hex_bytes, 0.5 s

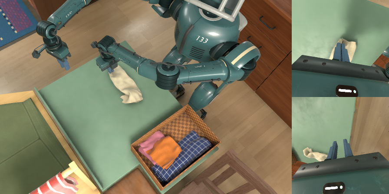R -318 1112 660, 16 97 -21, -77 25 59, 20. L -119 1186 687, 0 100 0, 79 -1 61, 2. Base. Camera 1212, 4 91 42, 100 -4 0

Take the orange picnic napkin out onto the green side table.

800800800800800800D14802800801800800800D91800800800
